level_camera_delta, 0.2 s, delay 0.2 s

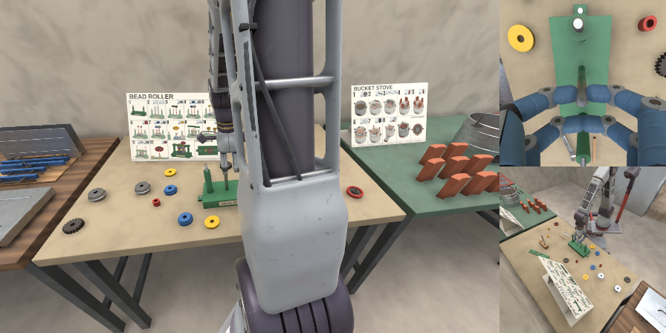R -64 406 523, 0 100 0, -14 0 99, 6, tips 18 -12 131, 18 11 131, -18 5 129, -18 -5 129. Head -56 37. Camera 530, 0 60 80, 100 0 0

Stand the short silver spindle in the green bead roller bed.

R500500500500500500507t500495499i500505500m500504500r500496500 E501500
